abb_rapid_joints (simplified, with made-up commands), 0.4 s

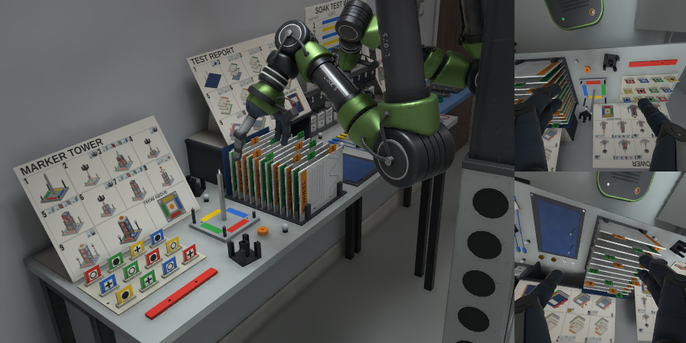R joints -23 -21 141 -44 -107 -95, 348 -190 285, 23 6 -97, -26 97 0, 109, tips 0 -64 145, 12 63 147, -12 63 147. L joints -23 -21 141 -44 -107 -95, 350 190 285, 23 -6 -97, 27 96 0, 110, tips 0 64 145, 12 -63 147, -12 -63 147. Torso joints 845. Base. Camera -253 1046 715, 53 -73 -43, -83 -56 -6
T_ROB_R: MoveAbsJ [-23.2,-21.4,141.1,-43.9,-106.9,-94.7], v10, fine, tool0;
T_ROB_R: g_MoveTo 109.3;
T_ROB_R: Set_thumb [0.0,-63.7,145.4];
T_ROB_R: Set_index [11.5,62.6,146.9];
T_ROB_R: Set_middle [-11.5,62.6,146.9];
T_ROB_L: MoveAbsJ [-23.5,-21.2,141.0,-43.9,-106.7,-94.9], v10, fine, tool0;
T_ROB_L: g_MoveTo 109.9;
T_ROB_L: Set_thumb [0.0,64.1,145.4];
T_ROB_L: Set_index [11.5,-62.9,146.6];
T_ROB_L: Set_middle [-11.5,-62.9,146.6];
Set_torso [845.0];
Set_base [0.0,0.0,0.0];

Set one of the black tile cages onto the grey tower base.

T_ROB_R: MoveAbsJ [-23.0,-21.5,141.1,-43.7,-106.7,-94.8], v200, fine, tool0;
T_ROB_R: g_MoveTo 109.4;
T_ROB_R: Set_thumb [0.0,-64.0,145.3];
T_ROB_R: Set_index [11.5,62.9,146.1];
T_ROB_R: Set_middle [-11.5,62.9,146.1];
T_ROB_L: MoveAbsJ [-23.8,-21.1,140.9,-44.0,-106.9,-94.8], v300, fine, tool0;
T_ROB_L: g_MoveTo 109.6;
T_ROB_L: Set_thumb [0.0,64.5,145.5];
T_ROB_L: Set_index [11.5,-62.7,146.3];
T_ROB_L: Set_middle [-11.5,-62.7,146.3];
Set_base [20.1,98.6,-3.5];
